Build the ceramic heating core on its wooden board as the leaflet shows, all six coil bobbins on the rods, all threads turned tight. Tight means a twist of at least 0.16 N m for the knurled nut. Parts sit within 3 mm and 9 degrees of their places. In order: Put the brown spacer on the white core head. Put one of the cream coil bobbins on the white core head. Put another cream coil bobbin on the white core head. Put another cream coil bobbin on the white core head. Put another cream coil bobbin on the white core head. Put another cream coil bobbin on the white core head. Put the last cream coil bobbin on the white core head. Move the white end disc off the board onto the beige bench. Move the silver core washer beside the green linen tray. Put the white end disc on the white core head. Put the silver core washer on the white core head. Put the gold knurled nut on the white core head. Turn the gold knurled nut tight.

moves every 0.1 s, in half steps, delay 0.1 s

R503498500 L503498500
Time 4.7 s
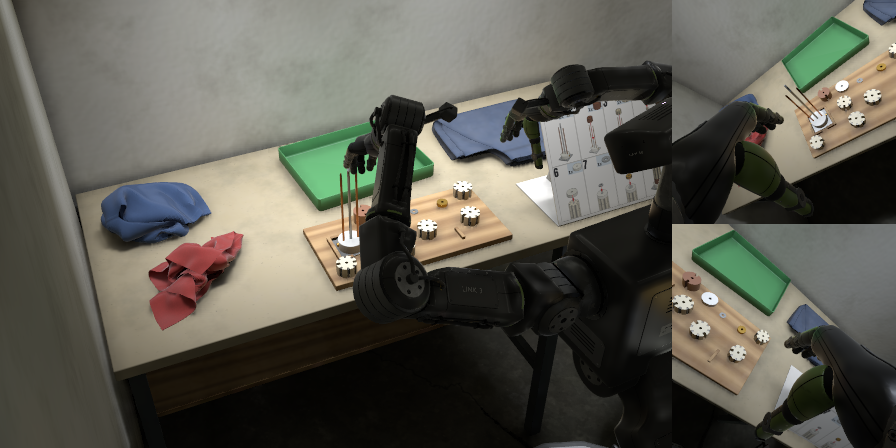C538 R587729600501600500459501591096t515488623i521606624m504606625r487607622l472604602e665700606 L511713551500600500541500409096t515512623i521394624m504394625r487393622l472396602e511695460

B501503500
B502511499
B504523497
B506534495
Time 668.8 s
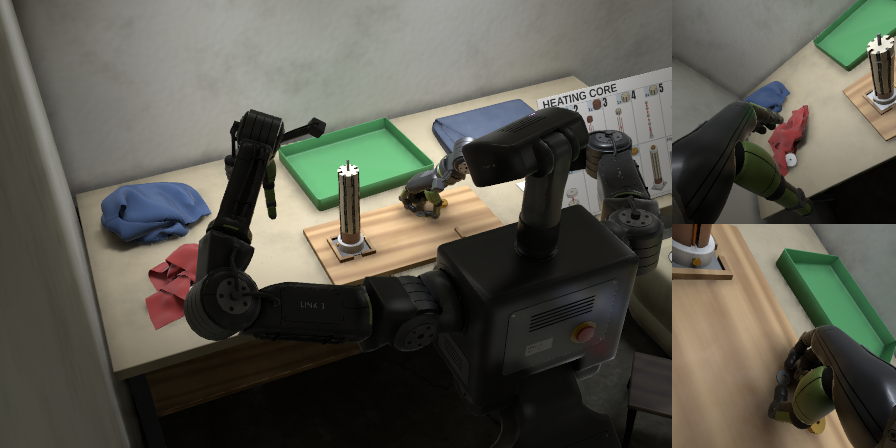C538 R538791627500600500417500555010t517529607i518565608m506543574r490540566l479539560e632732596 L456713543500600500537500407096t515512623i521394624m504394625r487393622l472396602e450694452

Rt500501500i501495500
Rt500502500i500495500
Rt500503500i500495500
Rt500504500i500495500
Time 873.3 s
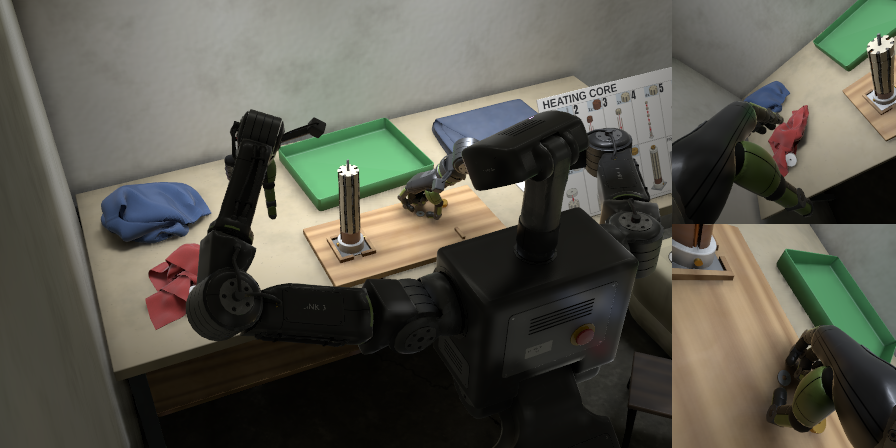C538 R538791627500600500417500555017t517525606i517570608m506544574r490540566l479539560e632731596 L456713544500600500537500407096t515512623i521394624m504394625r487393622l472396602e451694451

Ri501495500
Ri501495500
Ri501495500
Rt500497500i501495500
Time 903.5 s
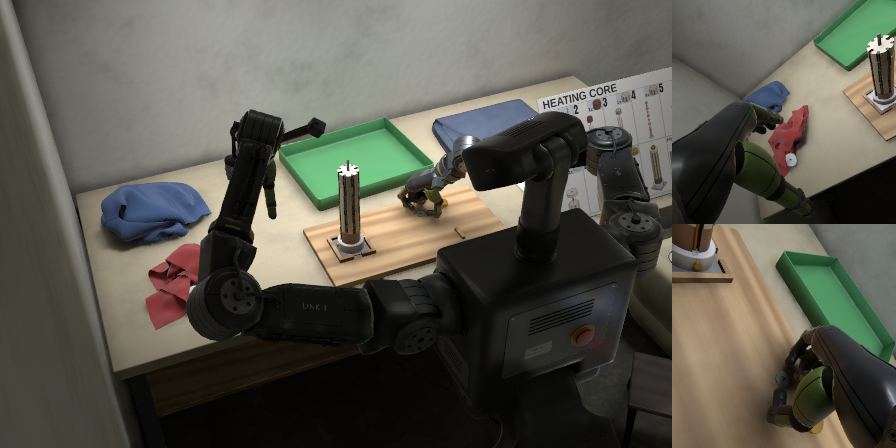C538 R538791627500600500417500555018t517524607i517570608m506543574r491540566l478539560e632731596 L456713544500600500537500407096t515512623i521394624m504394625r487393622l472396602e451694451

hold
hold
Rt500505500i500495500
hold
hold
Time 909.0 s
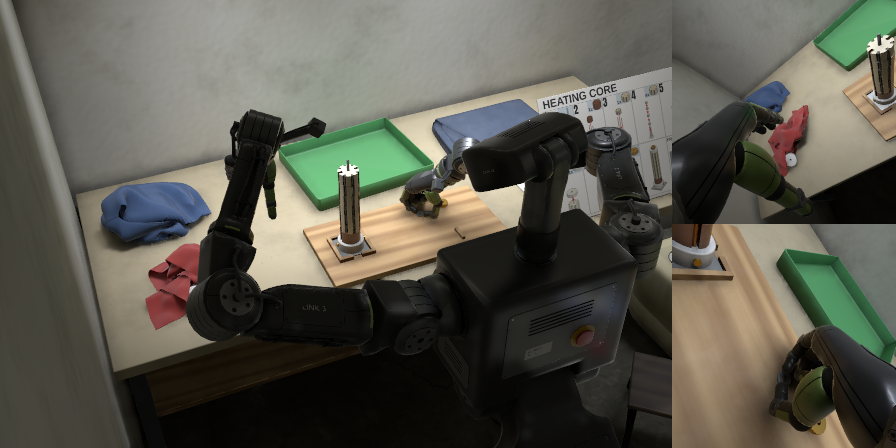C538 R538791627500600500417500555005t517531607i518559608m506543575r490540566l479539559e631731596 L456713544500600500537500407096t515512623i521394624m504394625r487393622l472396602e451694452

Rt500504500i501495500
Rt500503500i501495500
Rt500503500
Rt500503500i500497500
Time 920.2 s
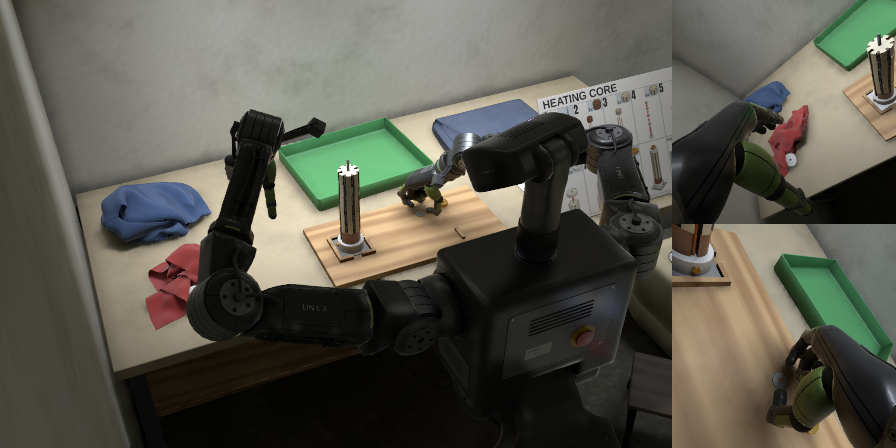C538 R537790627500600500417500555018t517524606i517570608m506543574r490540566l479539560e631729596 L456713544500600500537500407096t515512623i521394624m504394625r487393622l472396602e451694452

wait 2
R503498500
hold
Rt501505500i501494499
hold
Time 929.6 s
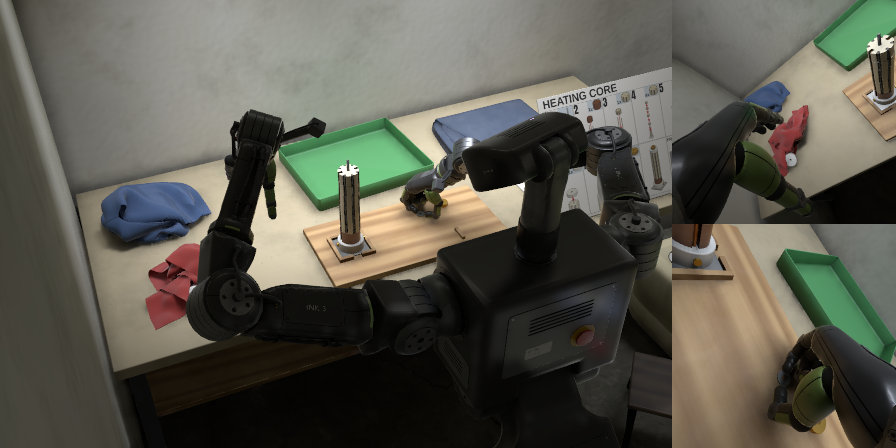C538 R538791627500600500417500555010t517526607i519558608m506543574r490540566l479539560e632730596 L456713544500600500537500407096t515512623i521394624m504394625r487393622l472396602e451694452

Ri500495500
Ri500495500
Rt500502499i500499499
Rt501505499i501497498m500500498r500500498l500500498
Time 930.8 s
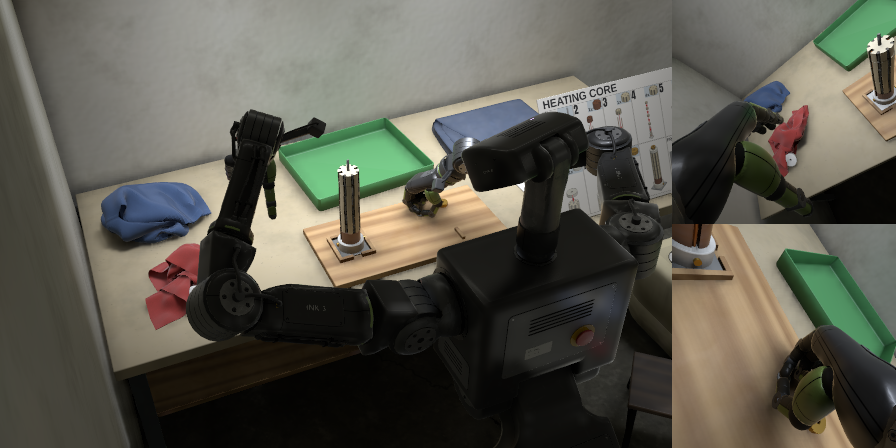C538 R538791627500600500417500555000t517538607i519551608m507543574r490540566l478539560e632730596 L456713544500600500537500407096t515512623i521394624m504394625r487393622l472396602e451694452

Rt500505500
Rt500502499i500498499m500500499
R503490500t500499499i500499499
R503478500t500493499i499507499
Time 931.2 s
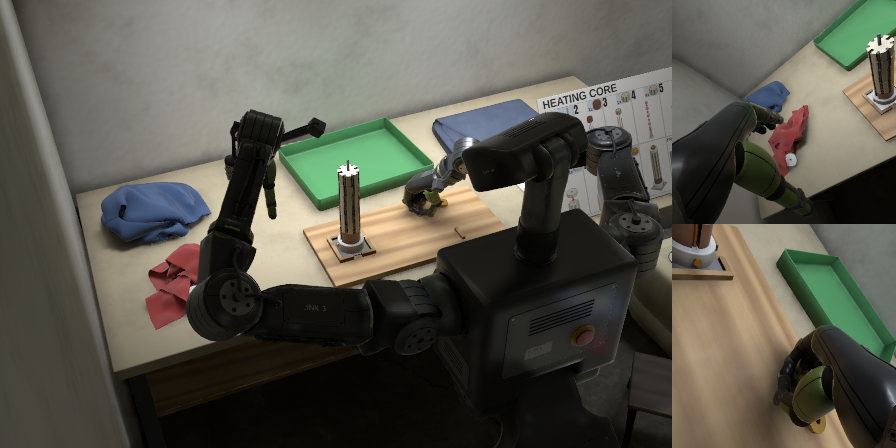C538 R538791627500600500417500555000t517540607i519552608m507543574r490540566l478539560e632730596 L456713544500600500537500407096t515512623i521394624m504394625r487393622l472396602e451694452

R503468500t500487500i498515500m499500500
R502462497t500486500i498517500
R502462497m500500501
R503466500t500495500
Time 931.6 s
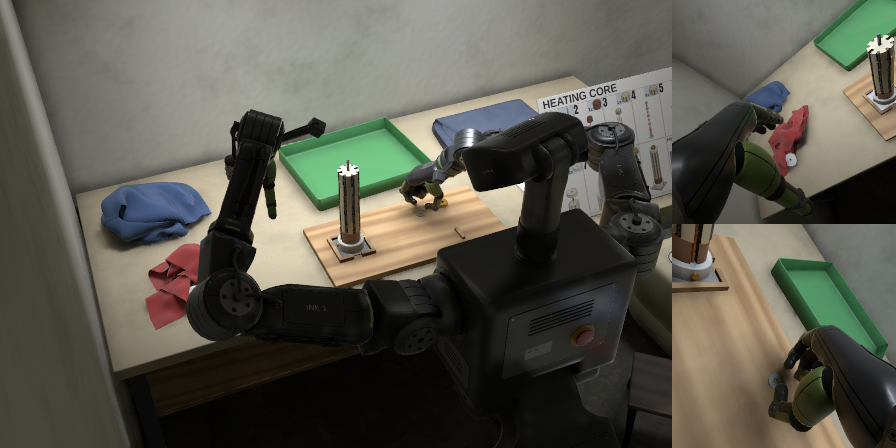C538 R538784627500600500417500555015t517526606i517568608m506543574r490540566l478539560e632727596 L456713543500600500537500407096t515512623i521394624m504394625r487393622l472396602e451694452

R501474498i500502500
R501486498
hold
R503498500
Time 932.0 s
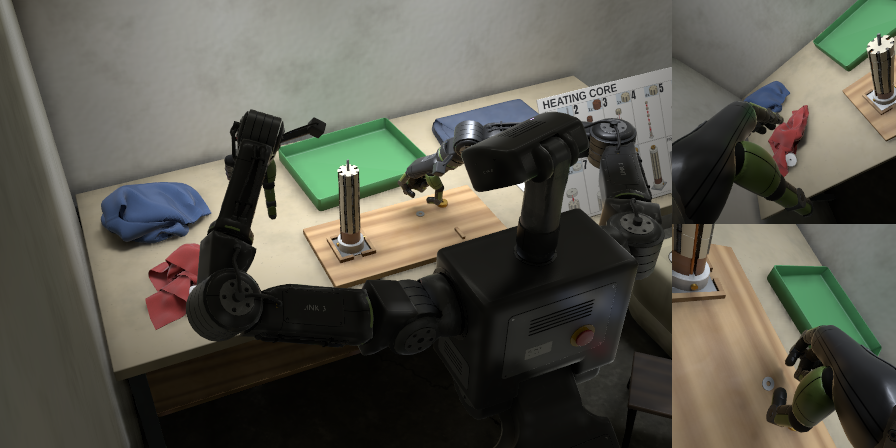C538 R538780627500600500417500555018t517524607i517570608m506543575r490540566l478539560e632726596 L456713544500600500537500407096t515512623i521394624m504394625r487393622l472396602e451694452

hold
R503508500
R503524500
R503536500
R503540500
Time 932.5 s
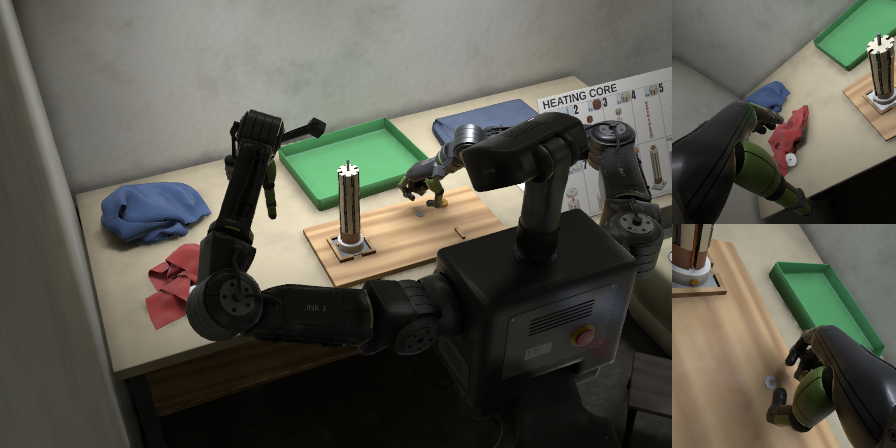C538 R538784627500600500417500555018t517524607i517570608m506543575r490540566l478539560e632727596 L456713543500600500537500407096t515512623i521394624m504394625r487393622l472396602e451694452

R501532498e497510500
R501524498
R503512500
hold
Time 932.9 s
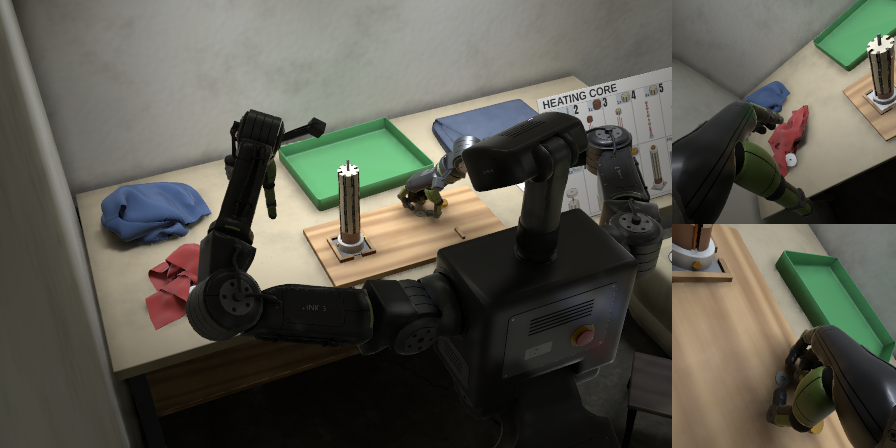C538 R538791627500600500417500555018t517524607i517570608m506543575r490540566l478539560e632730596 L456713544500600500537500407096t515512623i521394624m504394625r487393622l472396602e451694452

hold
hold
Rt500505500i500495500
hold
Ri500495500
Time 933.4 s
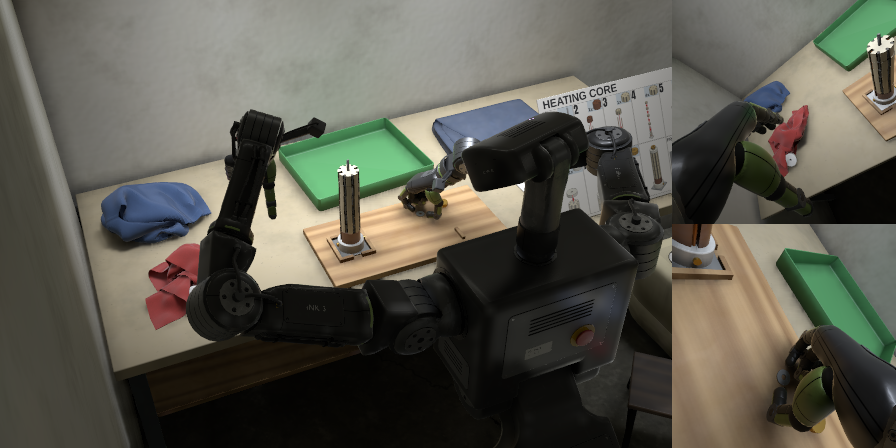C538 R538791627500600500417500555015t517526607i517568608m506543575r490540566l478539560e632730596 L456713544500600500537500407096t515512623i521394624m504394625r487393622l472396602e451694452

Ri500495500
Rt500501500i500495500
Rt500497500i501495500
Rt500496500i501495500
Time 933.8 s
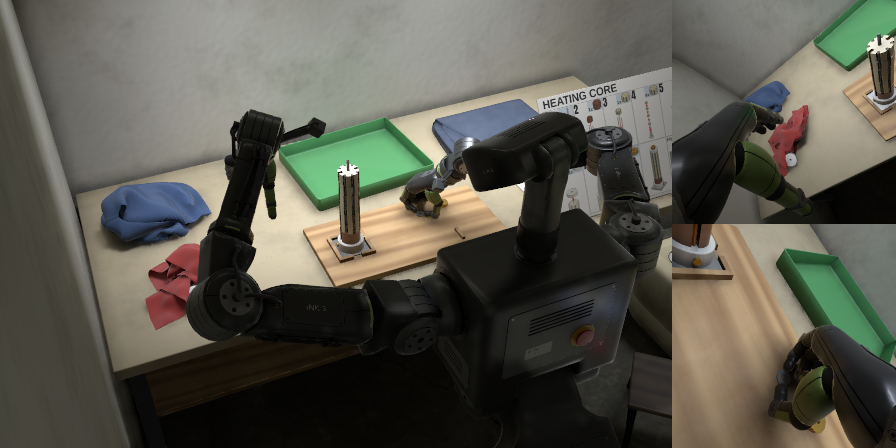C538 R538791627500600500417500555008t517529607i518561608m507543575r490540566l478539560e632730596 L456713544500600500537500407096t515512623i521394624m504394625r487393622l472396602e451694452

Ri501495500
Ri501495500
Ri500495500
Ri500495500
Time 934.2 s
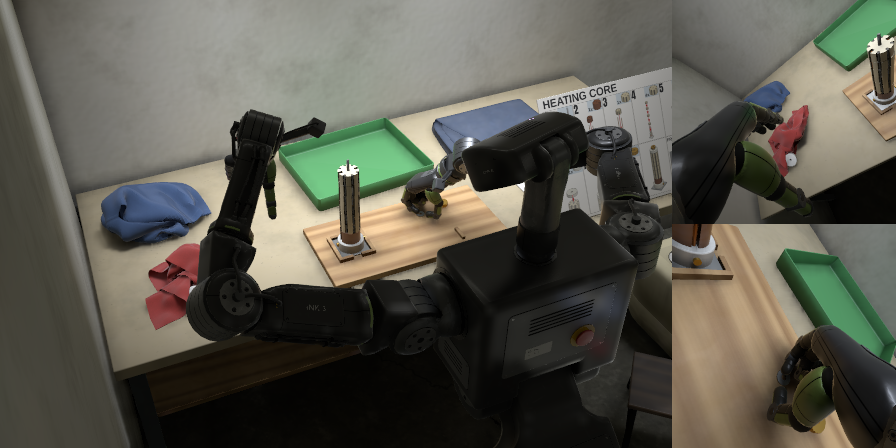C538 R538791627500600500417500555009t517526607i519556608m507543575r490540566l478539560e632730596 L456713544500600500537500407096t515512623i521394624m504394625r487393622l472396602e451694452

Rt500502499i500499499
Rt501505499i501497498m500500497r500500498l501501498
Rt501506499i501497498r500500497l501500497
Rt500504499m500500497l501500497
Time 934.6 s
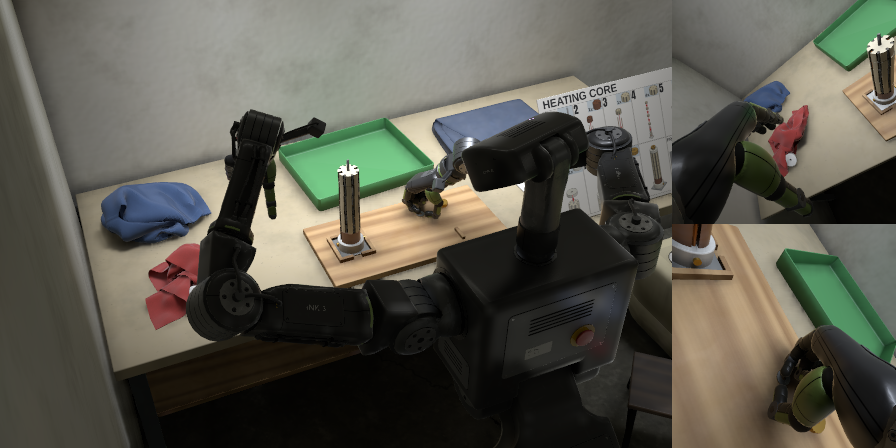C538 R538791627500600500417500555004t518529606i519552607m507543573r490540565l479539559e632730596 L456713544500600500537500407096t515512623i521394624m504394625r487393622l472396602e451694452

Rt500504501i500499501m500500502r500500502l500500502
Rt499504501
Rt500504501
Rt500505500
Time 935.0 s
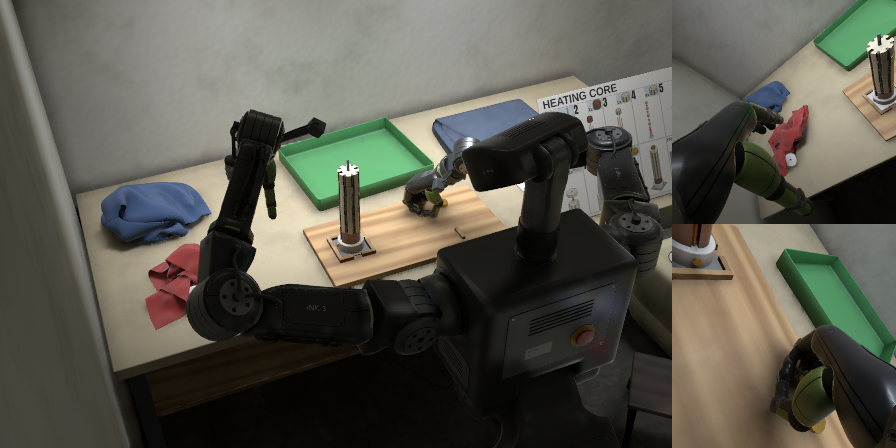C538 R538791627500600500417500555000t517535607i520551608m507543574r490540566l479539560e632730596 L456713544500600500537500407096t515512623i521394624m504394625r487393622l472396602e451694452

Rt500505500
Rt500505500
Rt500505500
Rt500501499
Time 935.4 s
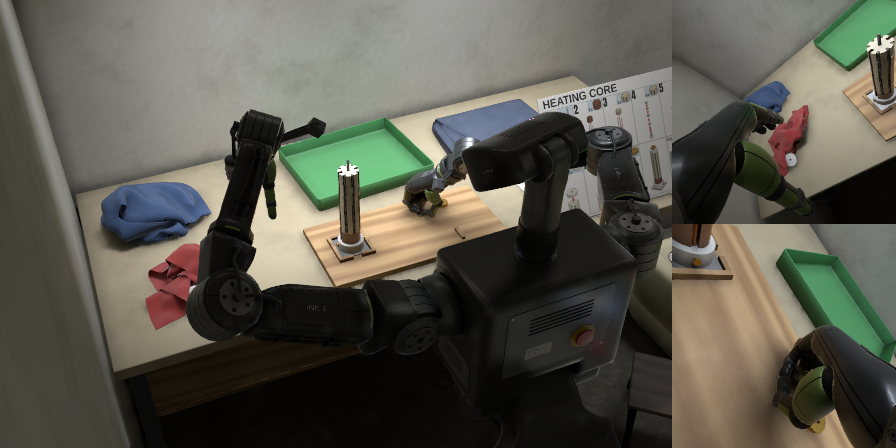C538 R538791627500600500417500555000t517539607i520551608m507543574r490540566l479539560e632730596 L456713544500600500537500407096t515512623i521394624m504394625r487393622l472396602e451694452

Rt500502498i500497498m500500498r500500498l500500499
Rm500500497r500500497l500500497
R501490498t500501499i500499499m500500498r500500498l500500498
R501478498t500495501i499508501
R503468500t500488501i498516500m500500502r500500502l500500501
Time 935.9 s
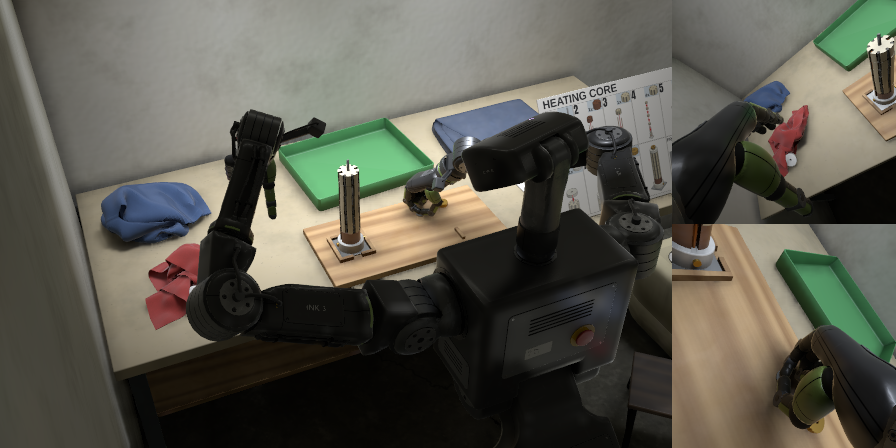C538 R538789627500600500417500555000t517538606i519552608m507543572r490540564l479539558e632729596 L456713544500600500537500407096t515512623i521394624m504394625r487393622l472396602e451694452

R503462500t500487500i498517500l500500502
R501462498t500490500i499513500
R501466498t500494501i499506500
R503474500t500497500
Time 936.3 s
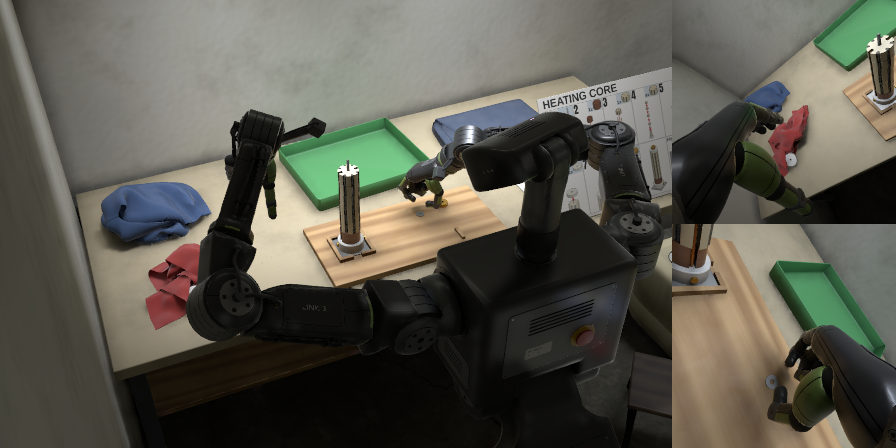C538 R538782627500600500417500555016t517525607i517570608m507543574r490540566l478539559e632726596 L456713543500600500537500407096t515512623i521394624m504394625r487393622l472396602e451694452

hold
hold
hold
R502514497
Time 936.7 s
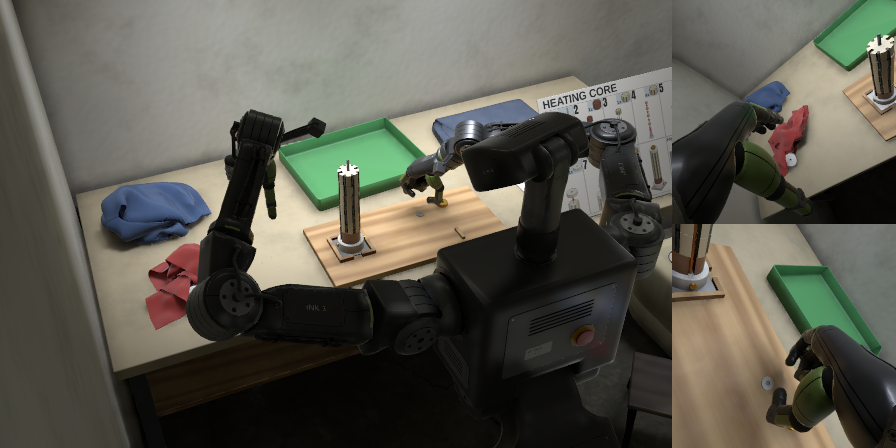C538 R538780627500600500417500555018t517524607i517570608m507543574r490540566l478539559e632726596 L456713544500600500537500407096t515512623i521394624m504394625r487393622l472396602e451694452

R502532497
R502540497
R501536498e497512500
R501528498
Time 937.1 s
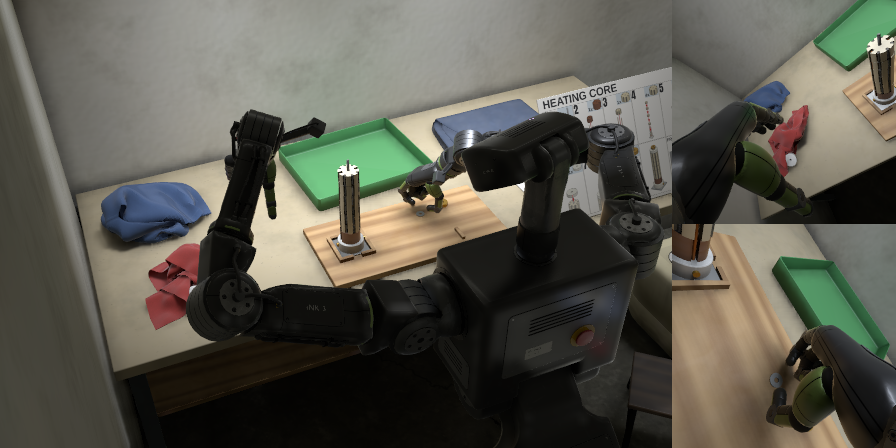C538 R538787627500600500417500555018t517524607i517570608m507543574r490540566l478539559e632729596 L456713544500600500537500407096t515512623i521394624m504394625r487393622l472396602e451694452

R503518500
R503508500
hold
hold
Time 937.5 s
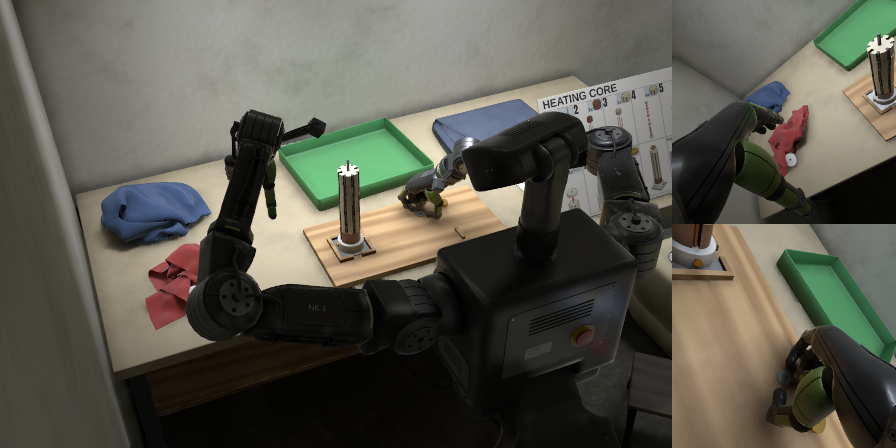C538 R538791627500600500417500555018t517524607i517570608m507543574r490540566l478539560e632730596 L456713543500600500537500407096t515512623i521394624m504394625r487393622l472396602e451694452

Rt500505500i500495500
hold
Ri500495500
Ri500495500
Rt500501500i500495500
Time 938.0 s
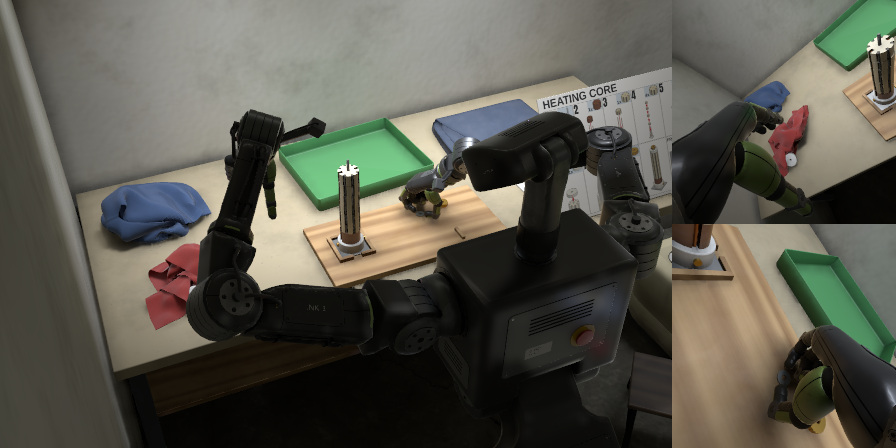C538 R538791627500600500417500555011t517528607i517565608m507543574r490540566l478539559e632730596 L456713544500600500537500407096t515512623i521394624m504394625r487393622l472396602e451694452

Rt500501500i500495500
Rt500503500i500495500
Rt500504500i500495500
Rt500504500i500495500
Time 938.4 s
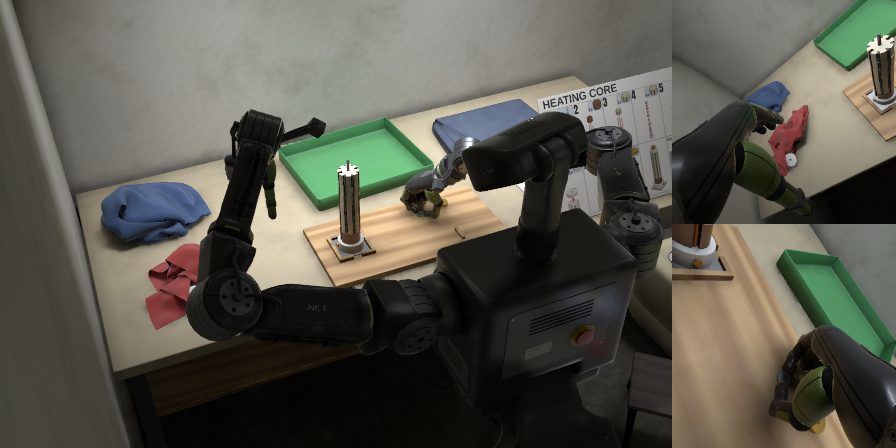C538 R538791627500600500417500555005t517531607i518558608m507543574r490540566l478539559e632730596 L456713544500600500537500407096t515512623i521394624m504394625r487393622l472396602e451694452

Rt501504500i501495500
Rt500503500i501495500
Rt500503499i501495499
Rt500503499
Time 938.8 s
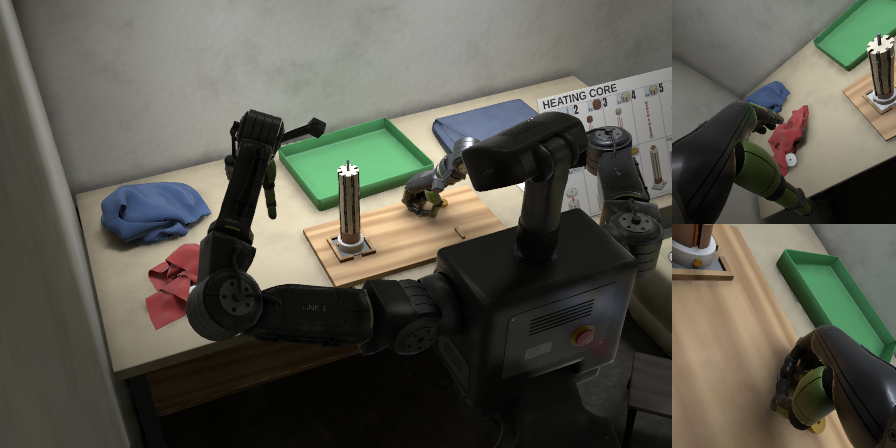C538 R538791627500600500417500555000t518536607i519552608m507543574r490540566l478539559e632730596 L456713544500600500537500407096t515512623i521394624m504394625r487393622l472396602e451694452

Rt500503500
Rt500503500
Rt500504500
Rt500505500
Rt500500499
Rt500502498i500497498m500500499r500500498l501500499
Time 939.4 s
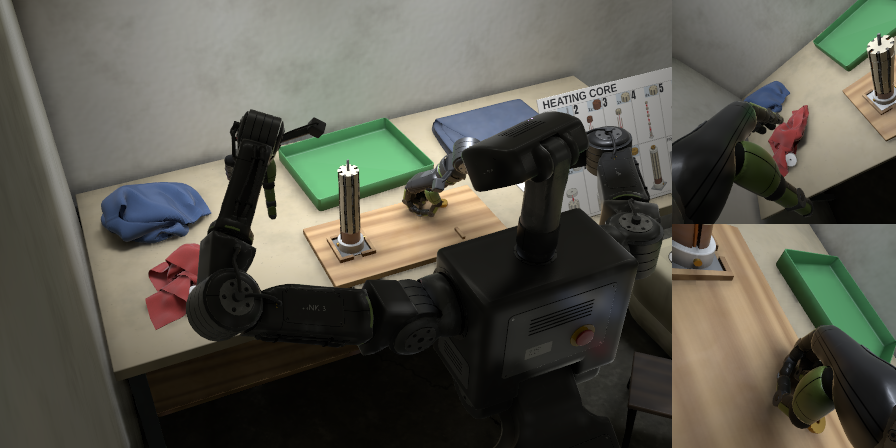C538 R538791627500600500417500555000t517540607i519552608m507543574r490540566l478539559e632730596 L456713544500600500537500407096t515512623i521394624m504394625r487393622l472396602e451694452

R503496500i500497498m500500498l501500498
R503486500t500498500i499502500
R503472500t500492500i498512501m499500500r500500501l500499500
R502464497t500486501i498516500m499500502l500500502
R502462497t500487500i498516500
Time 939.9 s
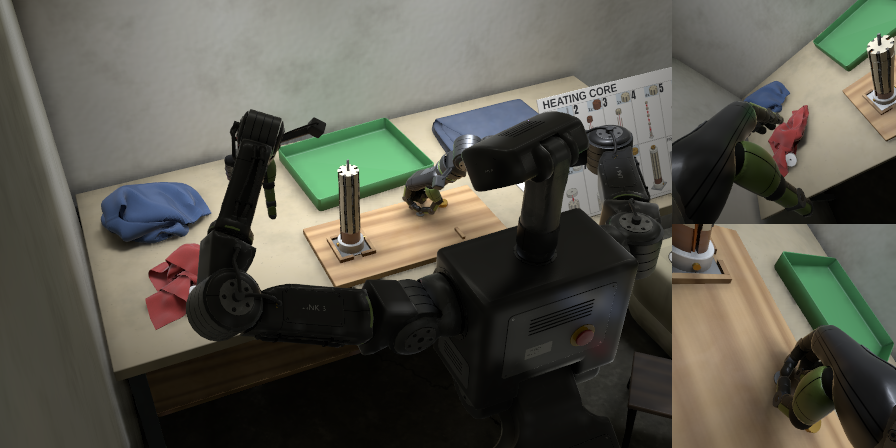C538 R538788627500600500417500555000t517537606i519554608m507543572r490540564l479539558e632729596 L456713544500600500537500407096t515512623i521394624m504394625r487393622l472396602e451694452

R501464498t500491501l500500501
R501468498t500496500
R501480498
hold
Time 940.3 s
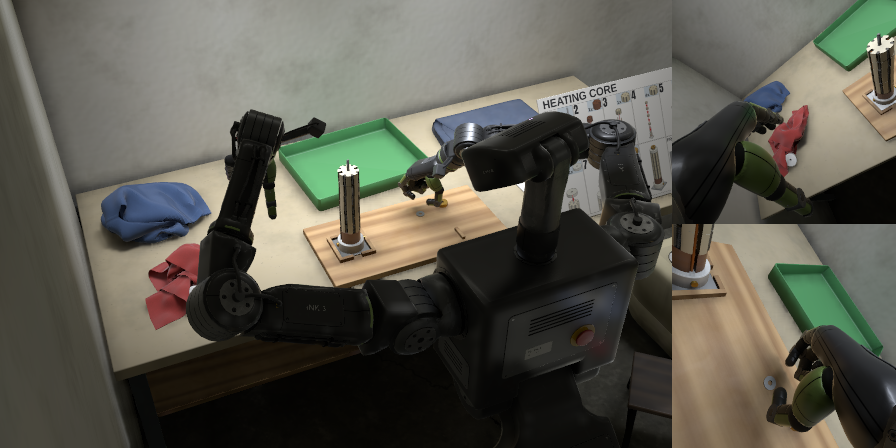C538 R538781627500600500417500555018t517524607i517570608m506543574r490540566l479539560e632726596 L456713544500600500537500407096t515512623i521394624m504394625r487393622l472396602e451694452

hold
hold
R503514500
R503532500
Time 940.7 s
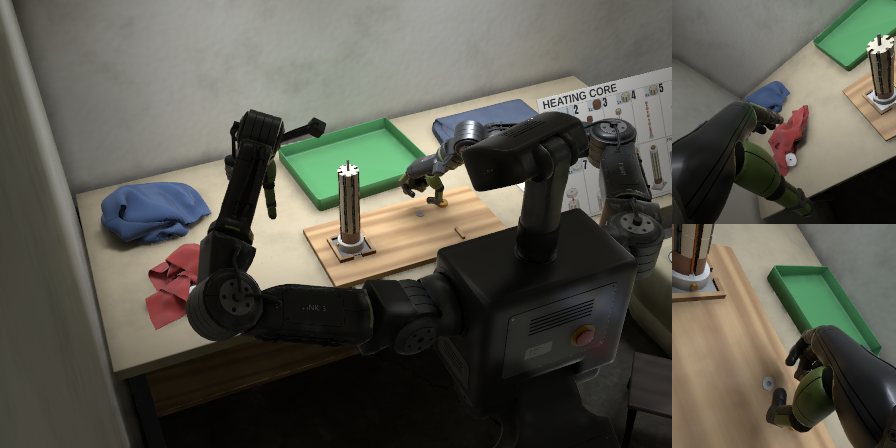C538 R538781627500600500417500555018t517524607i517570608m506543574r490540566l479539560e632726596 L456713543500600500537500407096t515512623i521394624m504394625r487393622l472396602e451694452

R503542500e496514499
R501538498
R503528500
R503518500
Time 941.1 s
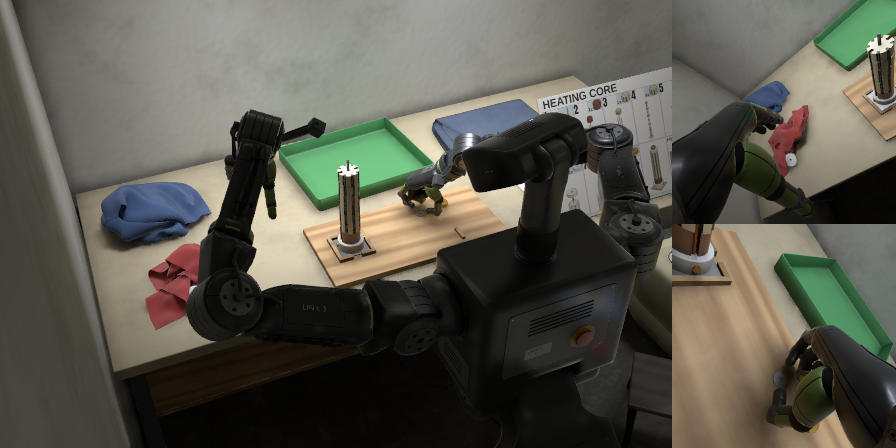C538 R538790627500600500417500555018t517524607i517570608m506543574r490540566l479539560e632729596 L456713544500600500537500407096t515512623i521394624m504394625r487393622l472396602e451694452

R503508500
hold
hold
Rt500505500i500495500
hold
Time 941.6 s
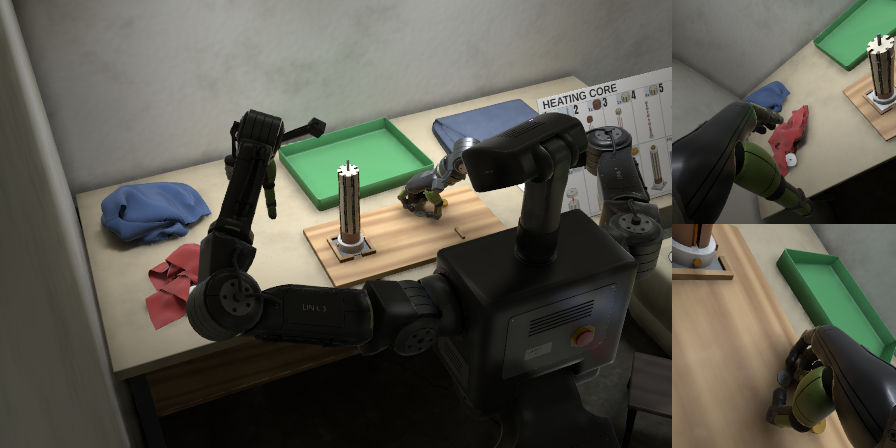C538 R538791627500600500417500555017t517524607i517569608m506543574r490540566l479539560e632730596 L456713544500600500537500407096t515512623i521394624m504394625r487393622l472396602e451694452

hold
Ri500495500
Rt500501500i501495500
Rt500502500i501495500
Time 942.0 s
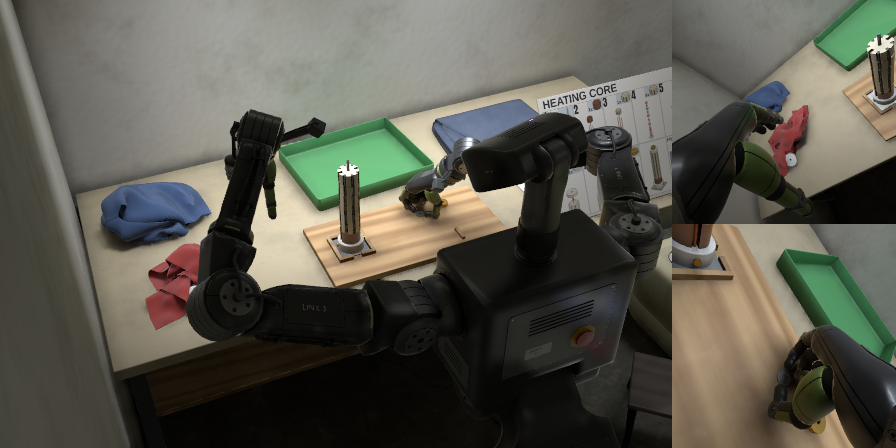C538 R538791627500600500417500555010t517529607i517564608m506543574r490540566l479539560e632730596 L456713544500600500537500407096t515512623i521394624m504394625r487393622l472396602e451694452

Rt500503500i501495500
Rt500503500i500495500
Rt500503500i500495500
Rt500503500i500494500
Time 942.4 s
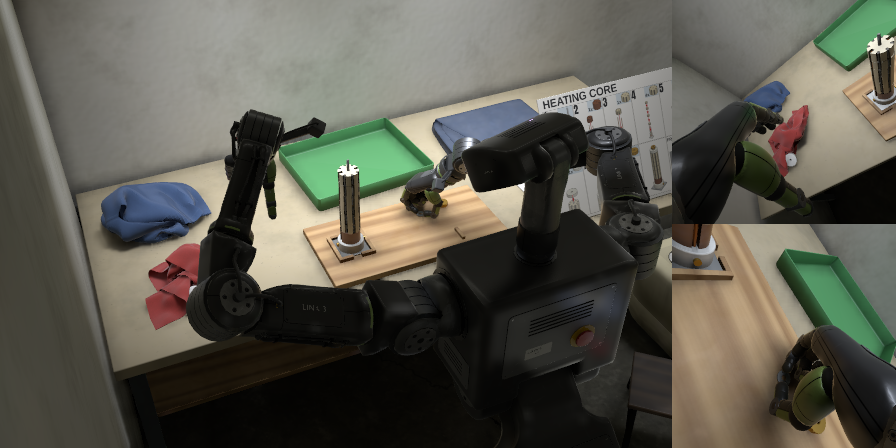C538 R538791627500600500417500555004t517532607i518558608m506543574r490540566l479539560e632730596 L456713544500600500537500407096t515512623i521394624m504394625r487393622l472396602e451694452

Rt500503500i501494500
Rt500504499i501494499
hold
Rt500504499
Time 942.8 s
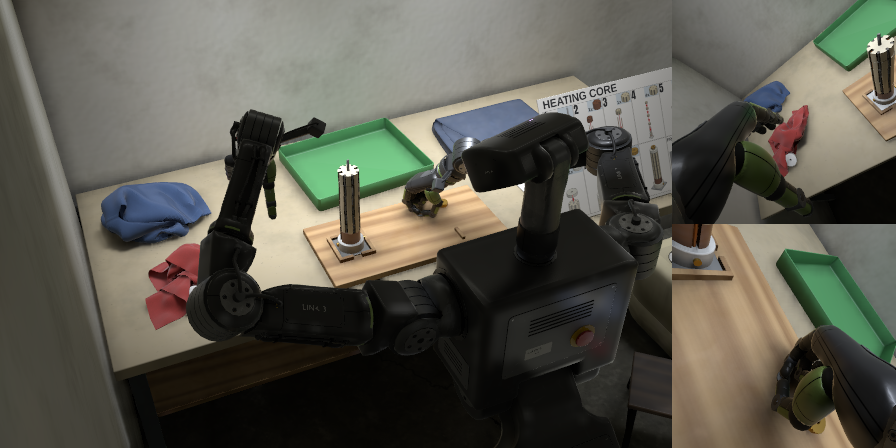C538 R538791627500600500417500555000t517537606i519551608m506543574r490540566l479539560e632730596 L456713544500600500537500407096t515512623i521394624m504394625r487393622l472396602e451694452

Rt500503500
hold
Rt500504500
Rt500504500
Rt500502500
R501496498t500500499i500498499
R503486500t500496501i499503500
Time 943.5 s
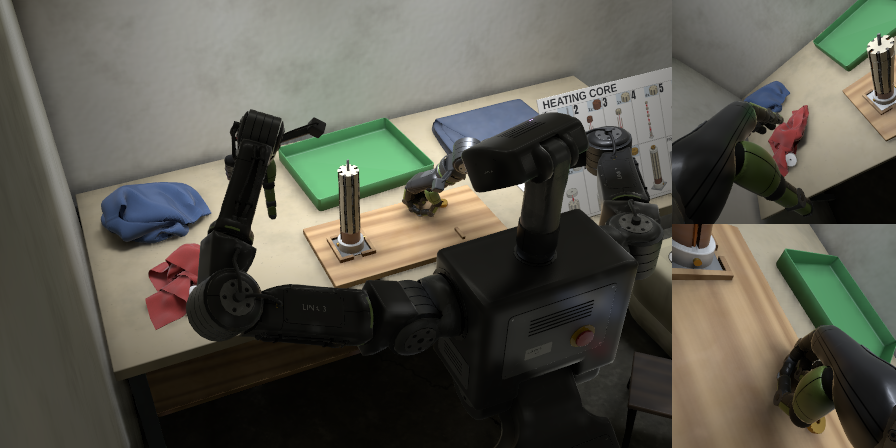C538 R538791627500600500417500555000t517540607i519552608m506543574r490540566l479539560e632730596 L456713544500600500537500407096t515512623i521394624m504394625r487393622l472396602e451694452

R503472500t500490499i498512500
R503464500t500488499i498516500
R502462497t500488501i498515500
R501464498t500491502
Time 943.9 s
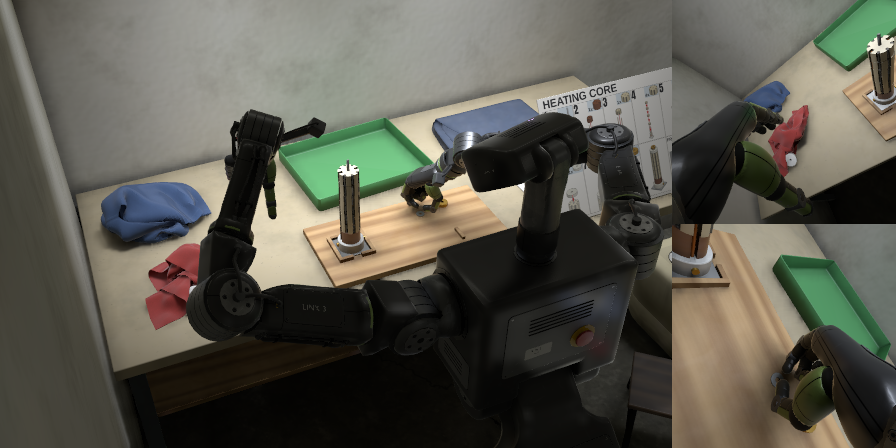C538 R538786627500600500417500555006t517532606i518562608m506543574r490540566l479539560e632728596 L456713544500600500537500407096t515512623i521394624m504394625r487393622l472396602e451694452

R501468498t500496500
R501480498t500498499
hold
hold
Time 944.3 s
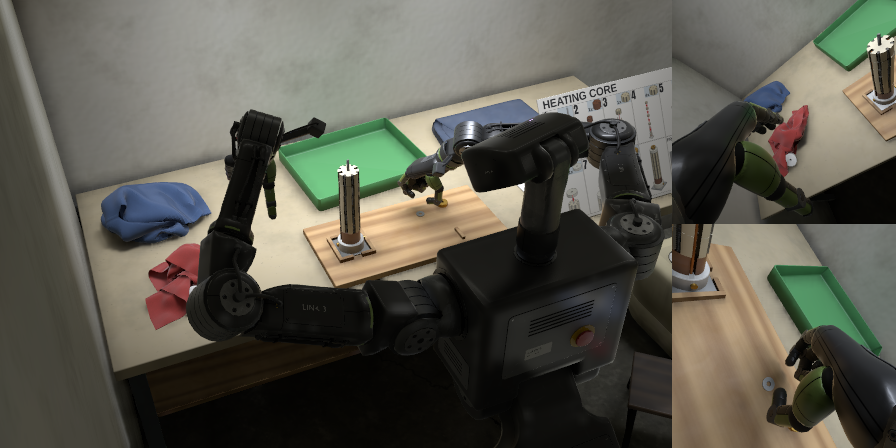C538 R538780627500600500417500555018t517524606i517570608m506543574r490540566l479539560e632726596 L456713544500600500537500407096t515512623i521394624m504394625r487393622l472396602e451694452

hold
R503516500
R504532498
R504540498
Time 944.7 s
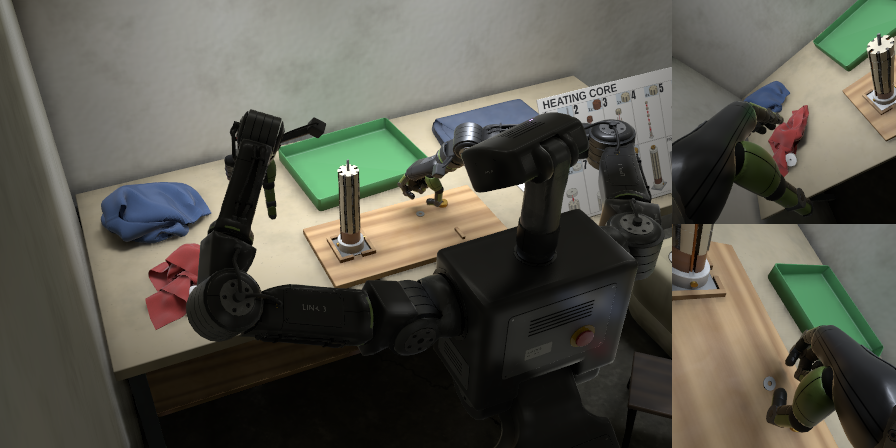C538 R538784627500600500417500555018t517524606i517570608m506543574r490540566l479539560e632727596 L456713543500600500537500407096t515512623i521394624m504394625r487393622l472396602e451694452

R503536500e497512500
R503528500
R503518500
R503510500
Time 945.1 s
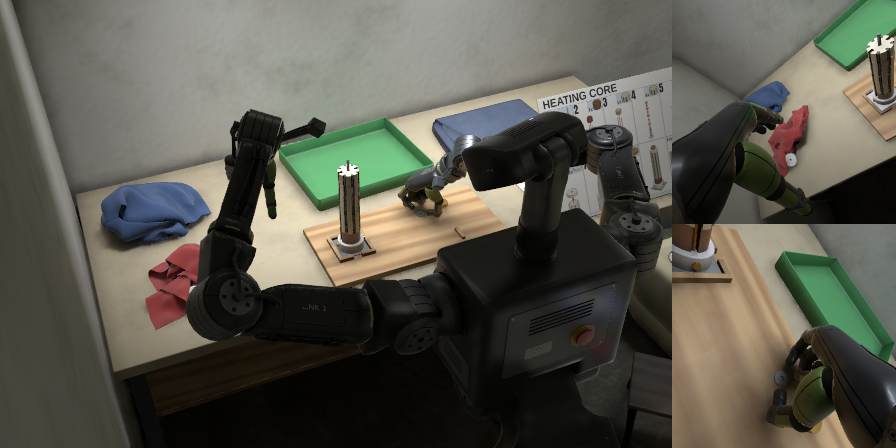C538 R538791627500600500417500555018t517524606i517570608m506543574r490540566l479539560e632730596 L456713544500600500537500407096t515512623i521394624m504394625r487393622l472396602e451694452

hold
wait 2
Rt501505500i501494500
hold
hold
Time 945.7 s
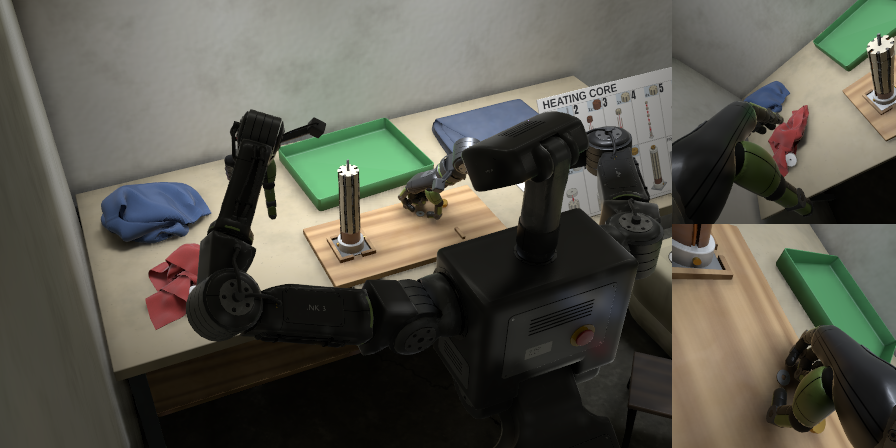C538 R538791627500600500417500555017t517524606i517569608m506543574r490540566l479539560e632730596 L456713544500600500537500407096t515512623i521394624m504394625r487393622l472396602e451694452

Rt500502500i501494500
Ri501494500
Rt500502500
Rt500503500i500494500
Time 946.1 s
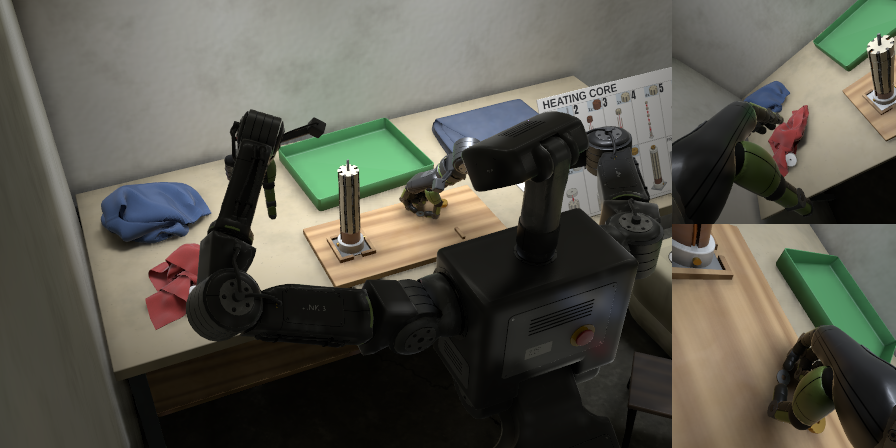C538 R538791627500600500417500555008t518529606i519561608m506543574r490540566l479539560e632730596 L456713544500600500537500407096t515512623i521394624m504394625r487393622l472396602e451694452

Rt500504500i500494500
Rt500504500i500494500
Rt500504500i501494499
Rt500504500
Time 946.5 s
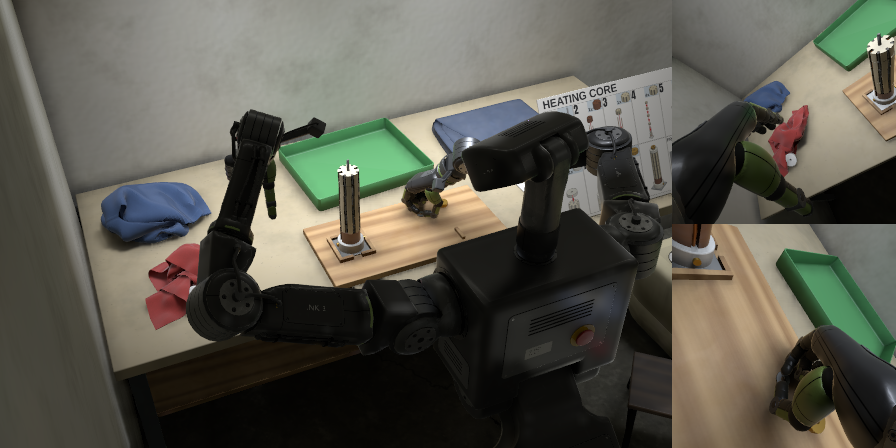C538 R538791627500600500417500555001t518533607i519554609m506543574r490540566l479539560e632730596 L456713544500600500537500407096t515512623i521394624m504394625r487393622l472396602e451694452

Rt500504500
Rt500504500
Rt500504500
Rt500504500
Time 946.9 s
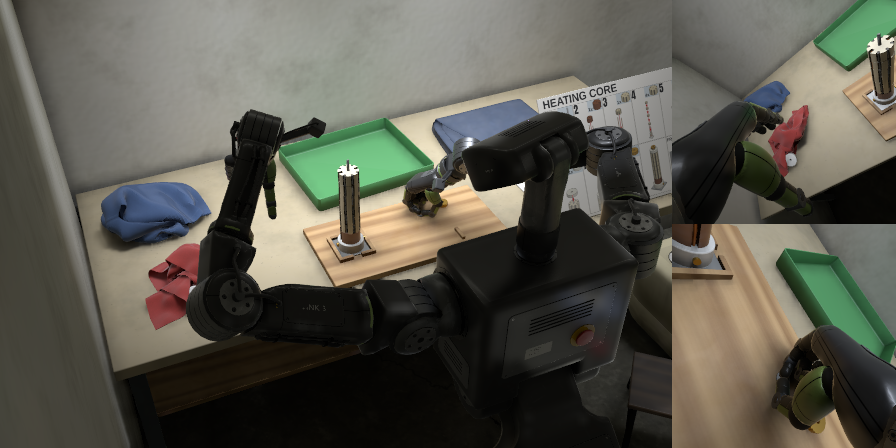C538 R538791627500600500417500555000t518538607i519551608m506543574r490540566l479539560e632730596 L456713544500600500537500407096t515512623i521394624m504394625r487393622l472396602e451694452

Rt500505499
Rt500502498i500498499
Rt501504497i501495497m500500497r500501498l500500498
Rr500500497l501500497
R501490498t500502498i500498498r500500498l501500498
R501478498t500495500i499507500m500500501r500499500l501500500
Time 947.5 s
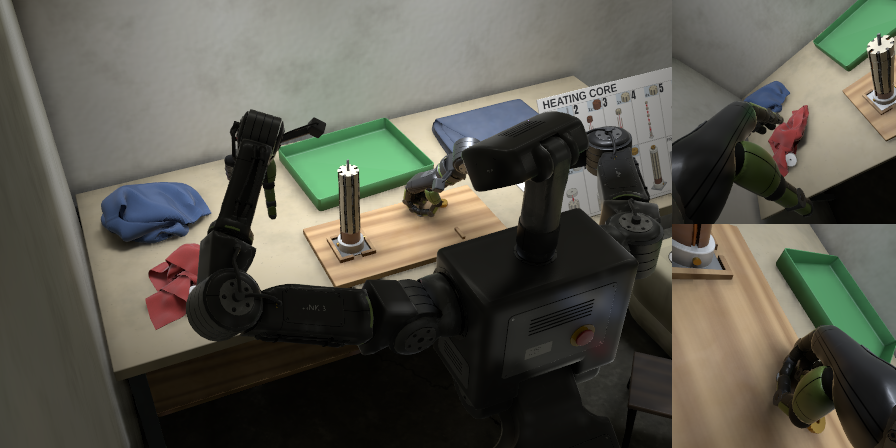C538 R538791627500600500417500555000t518540606i520551607m506543572r490541564l479539558e632730596 L456713544500600500537500407096t515512623i521394624m504394625r487393622l472396602e451694452

R503468500t500488501i498516501m500500502r500500502l500500502
R504462498t499487501i498517501
R502462497t499488501i498513500m500500502r500500502
R501464498t500493502l500500501
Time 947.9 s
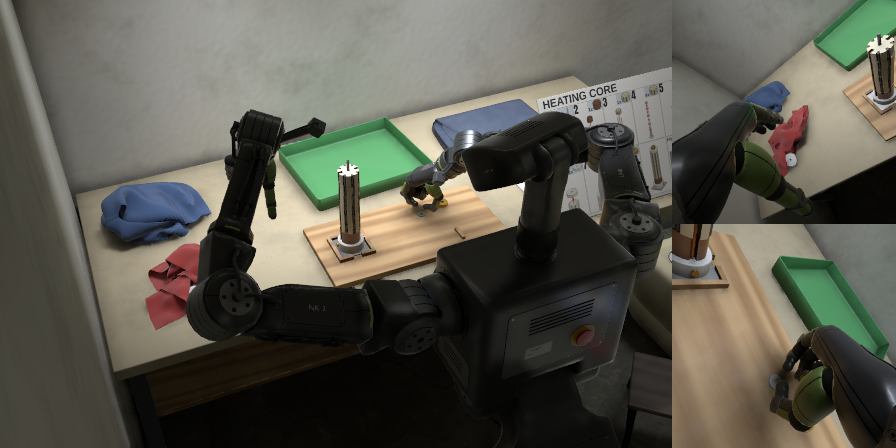C538 R538785627500600500417500555011t517529607i518566608m506543573r490540565l479539559e632727596 L456713543500600500537500407096t515512623i521394624m504394625r487393622l472396602e451694452

R501474498t500497500
R503488500t500499499i500501500
R503496500
hold
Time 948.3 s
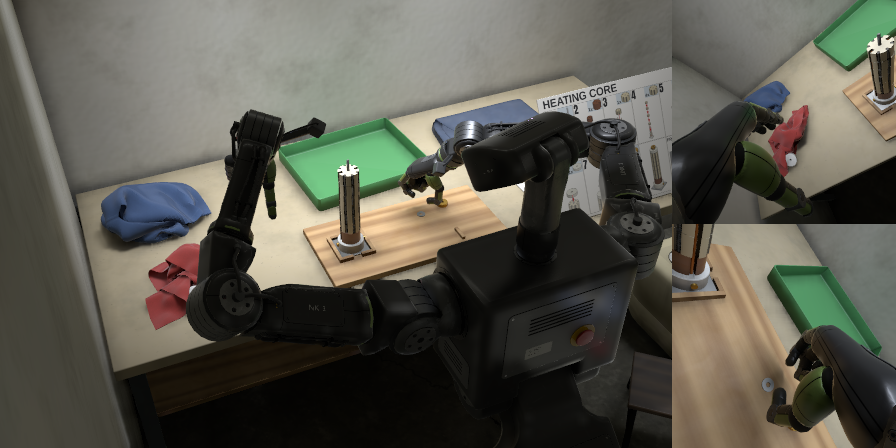C538 R538780627500600500417500555017t517524607i517570607m506543574r491540566l479539560e632726596 L456713543500600500537500407096t515512623i521394624m504394625r487393622l472396602e451694452

hold
R504514498
R505532496
R505540496e502516501
